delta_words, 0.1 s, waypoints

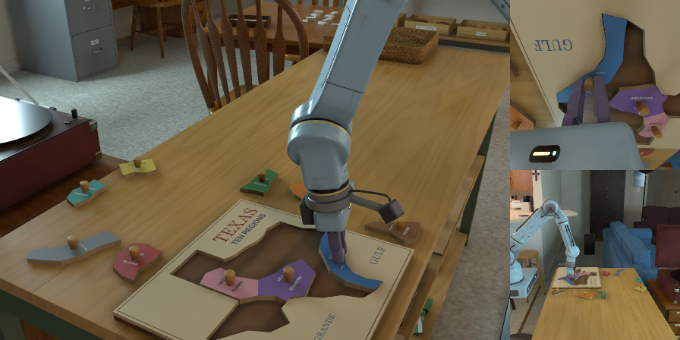R 126 493 662, 19 98 -6, -32 0 -95, 14. Base. Camera 530, 0 47 88, 100 0 0

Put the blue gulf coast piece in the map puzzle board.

R right 0 ccw 1 tipright 1 open 11 B500499500
